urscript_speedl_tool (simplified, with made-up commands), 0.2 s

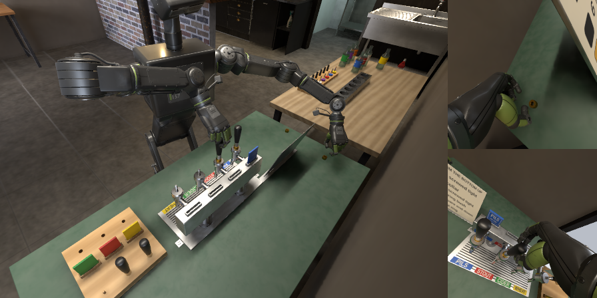R -2 519 593, 0 100 1, 73 0 -69, 25, tips 15 28 125, 24 68 126, 6 67 125, -10 40 66, -21 39 60. L 532 739 781, -1 100 -1, -7 1 100, 19, tips 17 -24 107, 17 -70 108, 6 -44 74, -10 -40 66, -21 -39 60. Base. Camera 1590, 2 69 73, 100 -3 0

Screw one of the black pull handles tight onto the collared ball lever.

right: speedl(in_tool([0.004, -0.004, -0.001, -0.01, -0.02, 0.00]), a=5)
right: rq_move(236)
right: set_thumb([0.009, 0.061, -0.019])
right: set_index([-0.005, -0.032, -0.010])
right: set_middle([0.000, -0.027, -0.010])
right: set_ring([0.000, 0.001, -0.011])
right: set_little([0.004, -0.001, -0.018])
left: speedl(in_tool([-0.002, 0.002, 0.001, 0.00, 0.00, 0.00]), a=5)
left: rq_move(206)
left: set_thumb([0.000, 0.000, 0.000])
left: set_index([0.000, 0.000, 0.000])
left: set_middle([0.000, 0.000, 0.000])
left: set_ring([0.000, 0.000, 0.000])
left: set_little([0.000, 0.000, 0.000])
set_base([0.000, 0.000, 0.00])
